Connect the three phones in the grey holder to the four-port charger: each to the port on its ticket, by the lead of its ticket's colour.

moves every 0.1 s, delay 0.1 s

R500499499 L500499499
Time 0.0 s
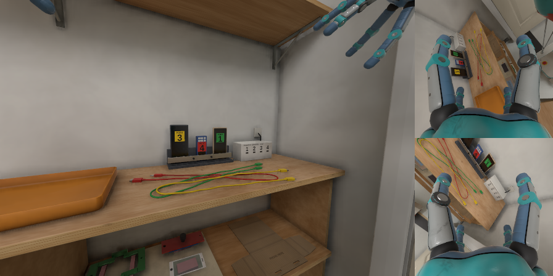C506 R572456332456561566583500556126t500427623i572500623m500572623r428500623e639460253 L459463282569555547551509414126t500573623i573500623m500427623r427500623e381490239 E471505

B498500496
B493500485
L501498499 B486500469
R503498497 B479500454
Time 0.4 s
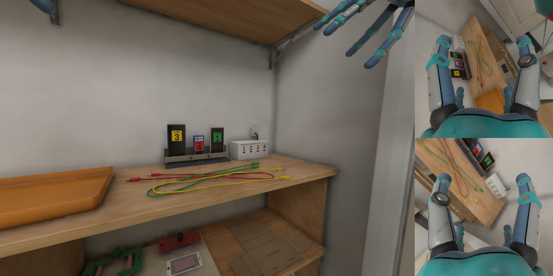C506 R571456332456562565583500556126t500427623i572500623m500572623r428500623e638460254 L459463282569555547551509414126t500573623i573500623m500427623r427500623e381490238 E471505

R503498497 L502498498 B474499442
L501499500 B470498431
B468498420
R501498499 L501499499 B467498413
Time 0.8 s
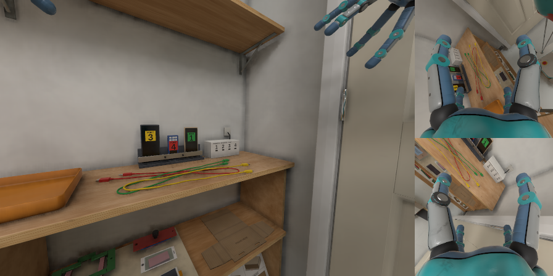C506 R572456331456561566583500556126t500427623i572500623m500572623r428500623e637460257 L459463282569555547551509414126t500573623i573500623m500427623r427500623e380490238 E471505

B468496410
Re501503502 B470496411
R500500500 B474495416
B480494426
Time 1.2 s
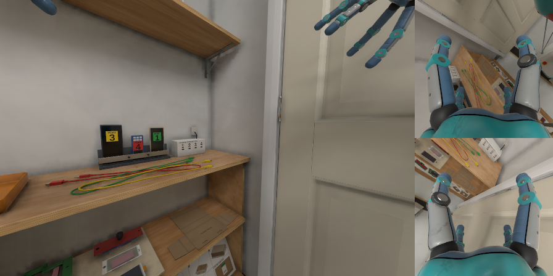C506 R572455331456561566583500556126t500427623i572500623m500572623r428500623e637460257 L459463282569555547551509415126t500573623i573500623m500427623r427500623e380490238 E471505

R499499501 B487493442
B494493462
R498499501 B498492483
L499499500 B500492502
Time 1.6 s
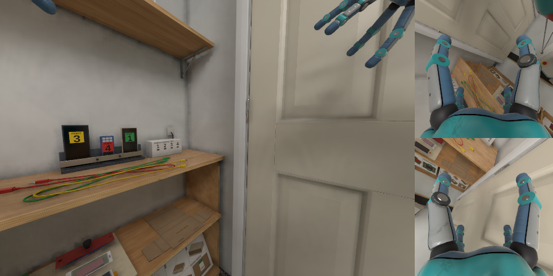C506 R572455331456561566583500556126t500427623i572500623m500572623r428500623e639461254 L459463282569555547551509415126t500573623i573500623m500427623r427500623e381490239 E471505

R499499499 L499498498 B502492514
B503492527
R499499501 B503492539
B504493546
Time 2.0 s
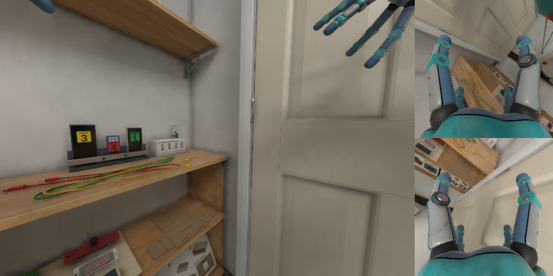C506 R571455331456561566583500556126t500427623i572500623m500572623r428500623e639460251 L459463282569555547551509415126t500573623i573500623m500427623r427500623e381490241 E471505

B504494551
B505495558
L500499499 B505496562
R499499500 L499499500 B505497570
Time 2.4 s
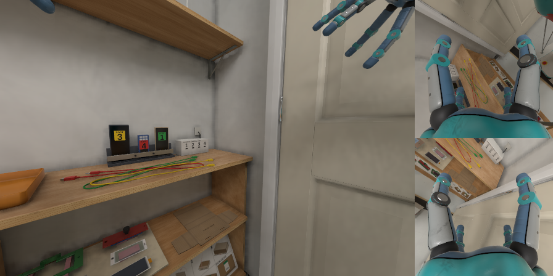C506 R571455332456561566583500556126t500427623i572500623m500572623r428500623e639460251 L459463282569555547551509415126t500573623i573500623m500427623r427500623e382490242 E471505

B506499574
B506501577
B506502583
L500499499 B506504584
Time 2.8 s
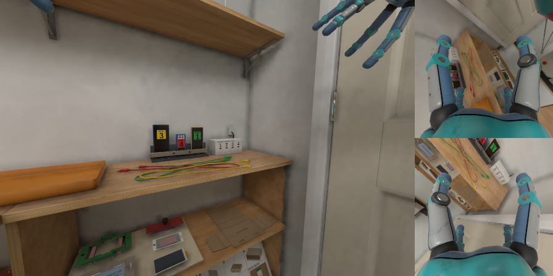C506 R571455332456561566583500556126t500427623i572500623m500572623r428500623e640460249 L459463282569555547551509415126t500573623i573500623m500427623r427500623e382490243 E471505

B505506583
B505508583
B505510582
B505512576
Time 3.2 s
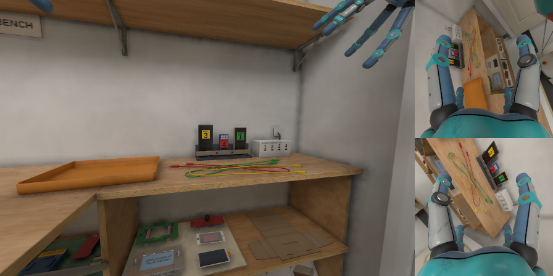C506 R571455332456561566583500556126t500427623i572500623m500572623r428500623e640460249 L459463282569555547551509415126t500573623i573500623m500427623r427500623e382490243 E471505

B505514572
B505517567
B505519566
B506520565
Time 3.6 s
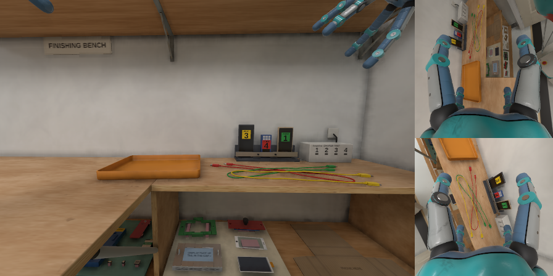C506 R571455332456561566583500556126t500427623i572500623m500572623r428500623e640460250 L459463282569555547551509414126t500573623i573500623m500427623r427500623e382490242 E471505

R499499500 B506522559
B505523552
B505525545
B505526539
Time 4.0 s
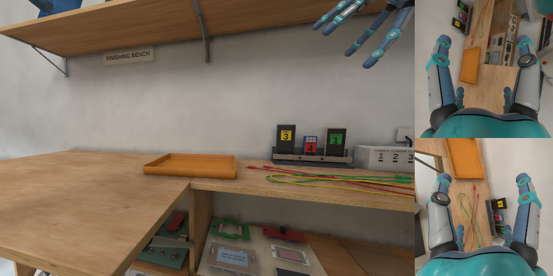C506 R571455332456561566583500556126t500427623i572500623m500572623r428500623e639460251 L459463282569555547551509414126t500573623i573500623m500427623r427500623e381490241 E471505

R500499500 B504527531
B503529522
B502529517
B501530511
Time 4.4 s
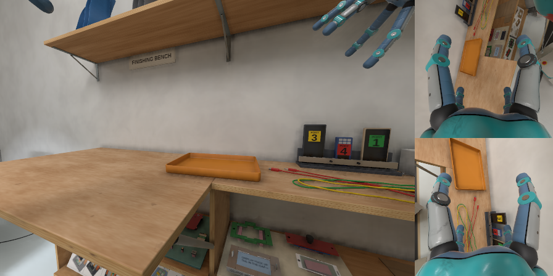C506 R571455332456561566583500556126t500427623i572500623m500572623r428500623e639460252 L459463282569555547551509414126t500573623i573500623m500427623r427500623e381490239 E471505

B500531507
hold
R501498498
hold
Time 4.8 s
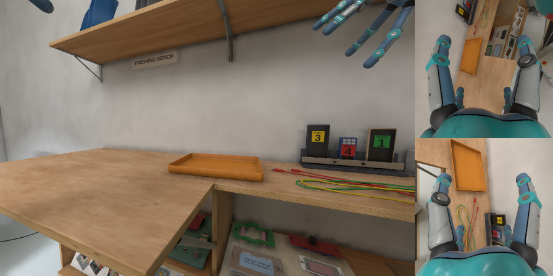C506 R571455332456561566583500556126t500427623i572500623m500572623r428500623e639460253 L459463282569555547551509415126t500573623i573500623m500427623r427500623e381490239 E471505

hold
hold
hold
hold
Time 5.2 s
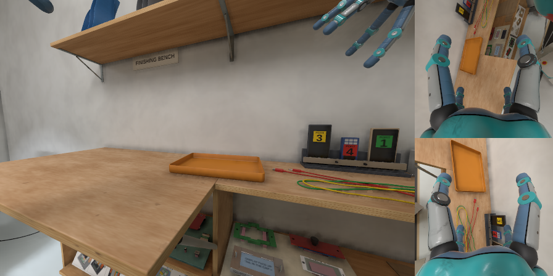C506 R571455331456561566583500556126t500427623i572500623m500572623r428500623e639460253 L459463282569555547551509415126t500573623i573500623m500427623r427500623e381490239 E471505

B500500500
R500496499e499495497 L500496499e499495497
R501489499e499487494 L500489499e496487494
R501482498e500480494 L501482498e496479493
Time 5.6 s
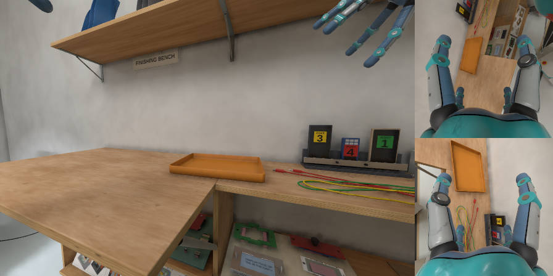C506 R571455331456561566583500556126t500427623i572500623m500572623r428500623e639460253 L459463282569555547551509415126t500573623i573500623m500427623r427500623e381490238 E471505

R501477498e500476496 L501477499e497474493
R500473499e500473497 L500473500e498471494
R500476500e500474497 L500476500e498474495
R500479500e500476496 L500479499e499478495
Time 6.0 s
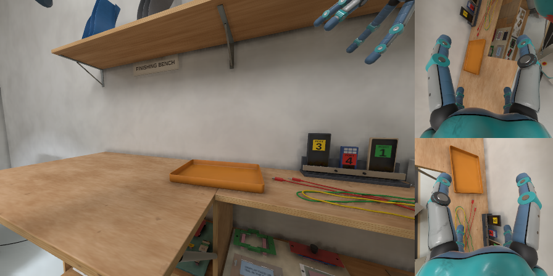C506 R571453331456561566583500556126t500427623i572500623m500572623r428500623e638459251 L459461282569555547551509414126t500573623i573500623m500427623r427500623e379488236 E471505

R500480500e500477496 L500480499e499480496
R500479500e500478496 L500480500e499479496
R500481500e500479497 L500481500e499481496
R500482499e500480497 L500481500e499481496
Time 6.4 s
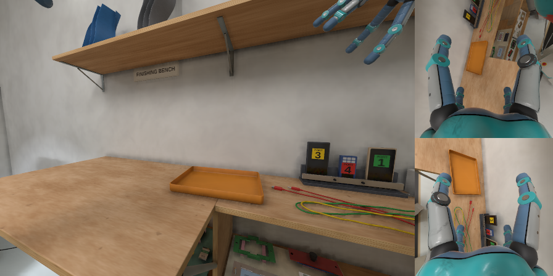C506 R571453332456561566583500556126t500427623i572500623m500572623r428500623e638456250 L459461282569555547551509414126t500573623i573500623m500427623r427500623e379486234 E471505

R500482499e500480497 L500482500e499481496
R500481500e500479497 L500482499e499481497
R500481500e500479498 L500481499e499481497
R500482500e500479497 L500482500e499480496
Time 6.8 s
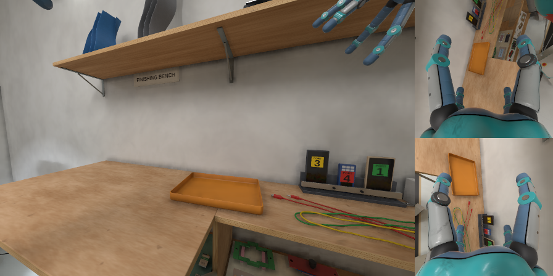C506 R571454332456561566583500556126t500427623i572500623m500572623r428500623e638455249 L459462282569555547551509414126t500573623i573500623m500427623r427500623e378486233 E471505

R500485500e500480496 L500485500e498483495
R500491500e500487496 L500491500e498489495
hold
hold
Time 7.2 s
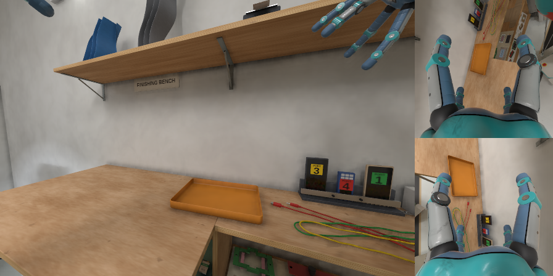C506 R571456332456561566583500556126t500427623i572500623m500572623r428500623e638454248 L458464282569555547551509414126t500573623i573500623m500427623r427500623e378485231 E471505

hold
hold
hold
E489506
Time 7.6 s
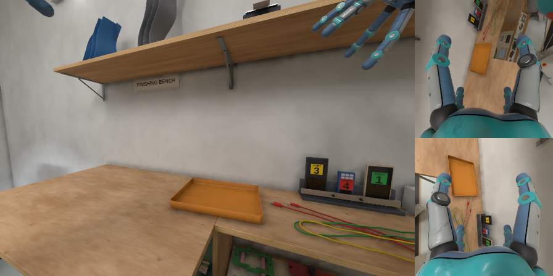C506 R571456332456561566583500556126t500427623i572500623m500572623r428500623e638454248 L458464282569555547551509414126t500573623i573500623m500427623r427500623e378485231 E471505

E464519
E433535
E410547
E408548
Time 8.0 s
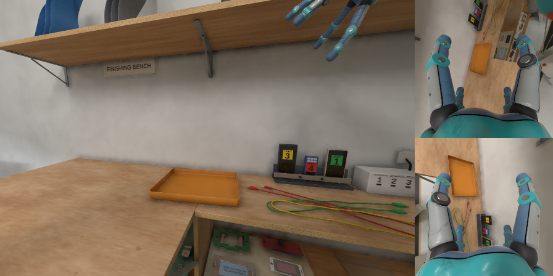C511 R552454343445561557572500569126t500427623i572500623m500572623r428500623e633452272 L450462274560555558565509425126t500573623i573500623m500427623r427500623e379483209 E460511

E427538
hold
hold
hold
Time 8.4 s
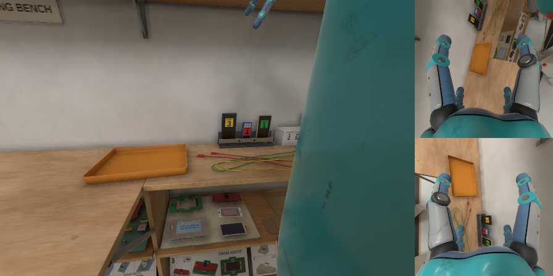C520 R517451353431561538549500587126t500427623i572500623m500572623r428500623e615449309 L439459258540555573584509447126t500573623i573500623m500427623r427500623e391480175 E443520

hold
hold
hold
hold
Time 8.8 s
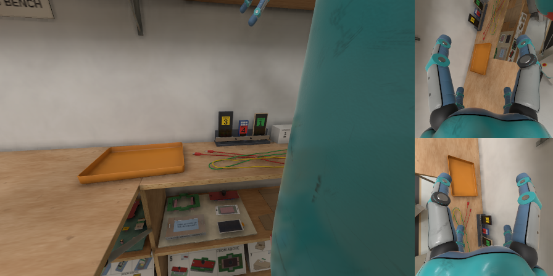C520 R516451353430561538548500588126t500427623i572500623m500572623r428500623e614449310 L439459257539555574585509448126t500573623i573500623m500427623r427500623e391480174 E443520

R500507501493504499500t500507500i493500500m500493500r507500500e498500506
R499516502486508497500t500512500i488500500m500488500r512500500e495500514
R498523504480511497500t500511500i489500500m500489500r511500500e492501520
R498527506476514497500t500509499i490500499m500490499r510500499e491498518
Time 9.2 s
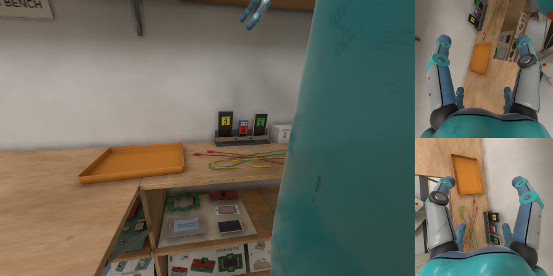C520 R515456354435568534555511583114t500436624i564500624m500564624r436500624e613449313 L439459257539555574585509448126t500573623i573500623m500427623r427500623e391480174 E443520

R498530507474516497500t500506500i490500500m500490500r510500500
R499532507473518497500t500505500i489500500m500489500r511500500
R500532507473519498500t500505500i488500500m500488500r512500500
R501531508473519499500t500506500i489500500m500489500r511500500
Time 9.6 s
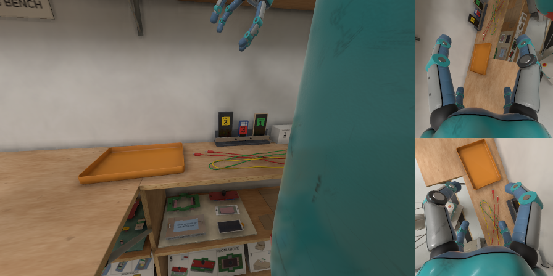C520 R515471356445582518574537556094t500444623i552500623m500552623r448500623e609447319 L439459257539555574585509448126t500573623i573500623m500427623r427500623e392480174 E443520

R502530509474519501500t500508500i489500500m500489500r511500500
R503529509475521501500t500508500i488500500m500488500r512500500
R504529509475522502500t500509500i488500500m500488500r512500500 L501499499
R505529510476522502500t500508500i488500500m500488500r512500500
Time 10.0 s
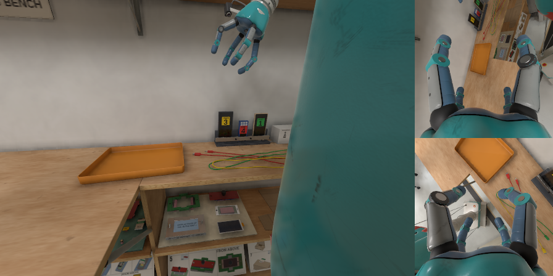C520 R516485360448585501585552513073t500453623i539500623m500539623r461500623e606444322 L439459257539555574585509448126t500573623i573500623m500427623r427500623e392480174 E443520

R506527510478523502500t500511500i487500500m500487500r513500500
R507526509479525502500t500512500i492500500m500492500r508500500
R508525510480526503500t500512500i494500500m500494500r506500500e500501500
R509524510481527503500t500513500i496500500m500496500r504500500e498498500
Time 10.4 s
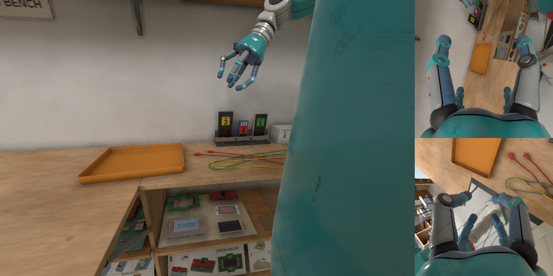C520 R518497364443582492578551464047t500466623i527500624m500527624r473500624e604443323 L439459257539555574585509448126t500573623i573500623m500427623r427500623e392480174 E443520

R510522510482527502500t500503499i492500498m500492498r508500498
R511521510483528501500t500510496i482500493m500482493r518500493
R512520510484529501500t500503499i496500499m500496499r504500499
R513520510485529501500t500509497i492500496m500492496r508500496
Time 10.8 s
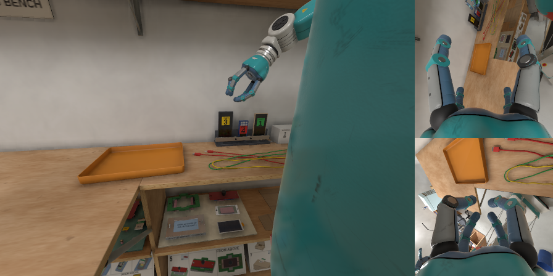C520 R522508369438578495552537423026t500476621i515500620m500515620r485500620e604441323 L439459257539555574585509448126t500573623i573500623m500427623r427500623e392480174 E443520

R514519510486529501500t500499502i509500503m500509503r491500503
R515517510486529501500
R515515510487530501500
R516515510487531500500t500499501
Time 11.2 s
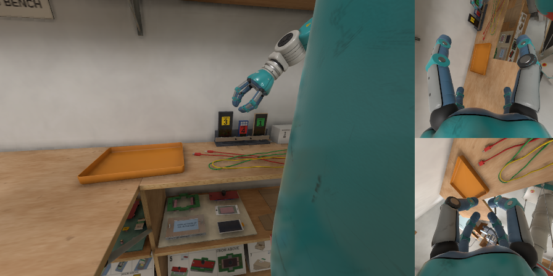C520 R528516374437577507511517402030t500477623i520500622m500520622r480500622e603439322 L439459257539555574585509448126t500573623i573500623m500427623r427500623e391480174 E443520

R516514510488530500500
R517513510489530500500
R518513509490531500500
R518512509490532500500
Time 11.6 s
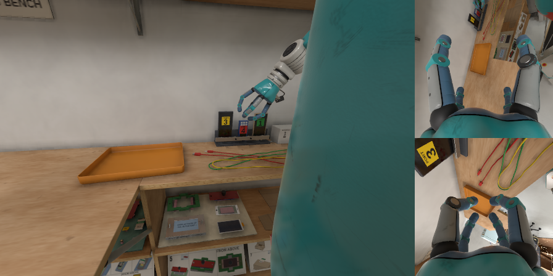C520 R536523379443580521464499407032t500477623i523500623m500523623r477500623e600435322 L439459257539555574585509448126t500573623i573500623m500427623r427500623e391480174 E443520

R519511509491532501500
R519511509492532501500
R519511509492532501500
R520511508493532502500
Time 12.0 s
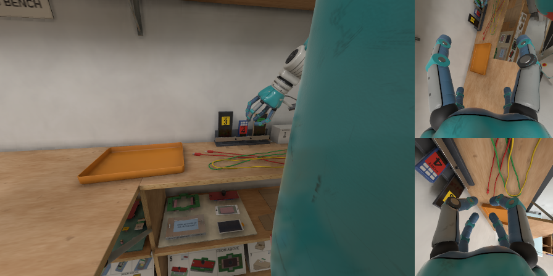C520 R544529383456583535424487436032t500477623i523500623m500523623r477500623e594430324 L439459257539555574585509448126t500573623i573500623m500427623r427500623e391480174 E443520

R520510508495532502500
R520510507496532501500
R521511507496532501500
R521511507497533502500
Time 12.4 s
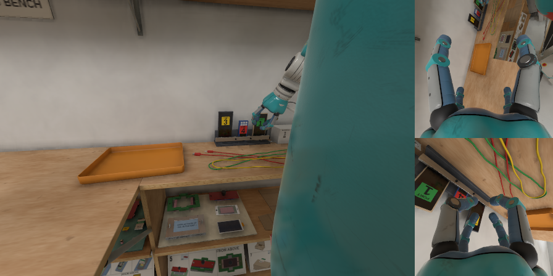C520 R554534387475585545404482481032t500477623i523500623m500523623r477500623e586427328 L439459257539555574585509448126t500573623i573500623m500427623r427500623e391480174 E443520

R521510507499533502500
R521510506500533501500e481502514
R521510505500533501500
R521511505501533501500 L500499500
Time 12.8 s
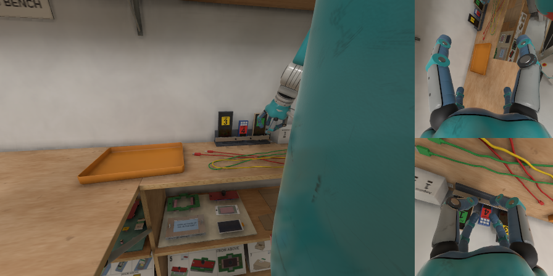C520 R564539390498586551407479531032t500477623i523500623m500523623r477500623e579427334 L439459257539555574585509448126t500573623i573500623m500427623r427500623e391480174 E443520

R521511506502533501500
R522511505502533501500
R522511504503533501500
R521512504503533501500
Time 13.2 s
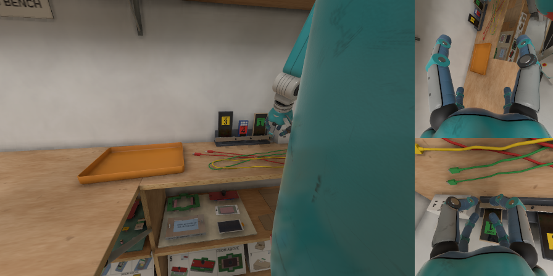C520 R574544392522585548434477572032t500477623i523500623m500523623r477500623e575432340 L439459257539555574585509448126t500573623i573500623m500427623r427500623e391480174 E443520

R521512504503533501500
R521512503504532501500
R520512502505532501500
R520512503505533502500
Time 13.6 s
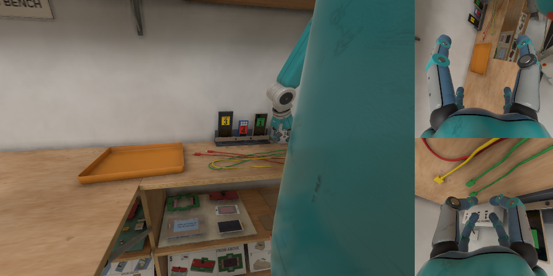C520 R584550394543583536477471593032t500477623i523500623m500523623r477500623e579441344 L439459257539555574585509448126t500573623i573500623m500427623r427500623e392480174 E443520

R521513503505532502500
R520513502505530502500
R517511501505527503500
R515509500505523503500
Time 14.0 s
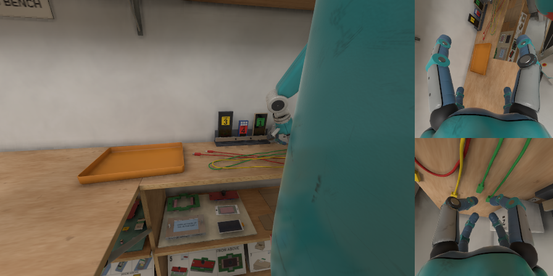C520 R592556394554582519523464591032t500477623i523500623m500523623r477500623e584452347 L439459257539555574585509448126t500573623i573500623m500427623r427500623e391480174 E443520

R512507500504518502500
R509505500503514502500
R505503500502507501500
R502500500
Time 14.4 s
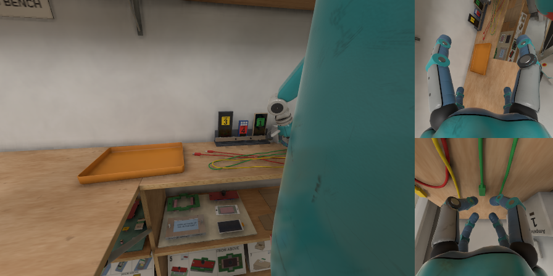C520 R597559394555583509546461580032t500477623i523500623m500523623r477500623e587458348 L439459257539555574585509448126t500573623i573500623m500427623r427500623e391480174 E443520

R500499500500500500500
hold
hold
R500502499
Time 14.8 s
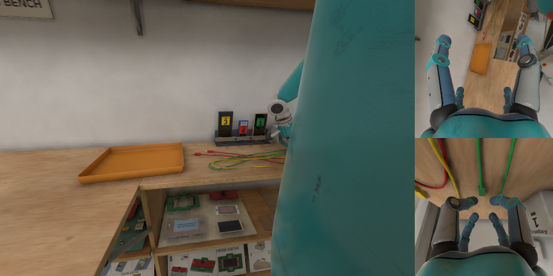C520 R597560394555583509547461579032t500477623i523500623m500523623r477500623e587458348 L439459257539555574585509448126t500573623i573500623m500427623r427500623e391480174 E443520

R500506498500499500500
R501509498
R501509498
R500507499
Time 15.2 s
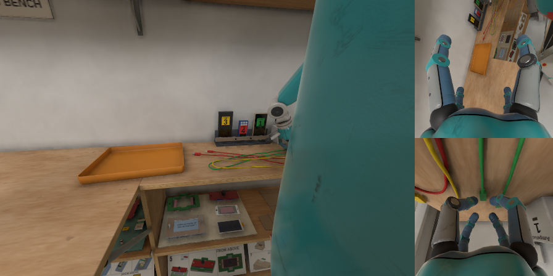C520 R597563394555583510546461580032t500477623i523500623m500523623r477500623e587461349 L439459257539555574585509448126t500573623i573500623m500427623r427500623e391480174 E443520

R500505499
hold
hold
hold
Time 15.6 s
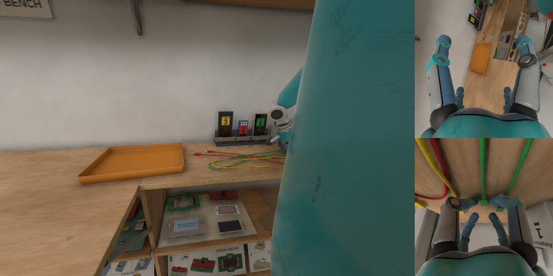C520 R597565393555583510546461580032t500478623i523500623m500523623r477500623e588463349 L439459257539555574585509448126t500573623i573500623m500427623r427500623e392480174 E443520

Rt500499500
hold
R502499500
hold
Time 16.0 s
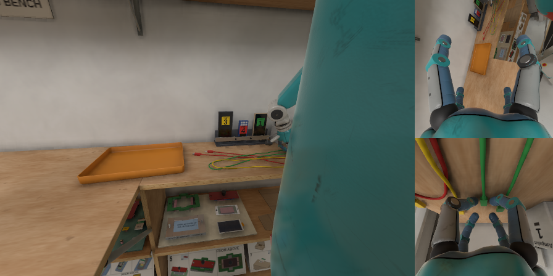C520 R597565393555583510546461580032t500478623i523500623m500523623r477500623e588463349 L439459257539555574585509448126t500573623i573500623m500427623r427500623e392480174 E443520

Rt500498500
Rt500498501
hold
Rt500502501i497500500m500497500r503500500
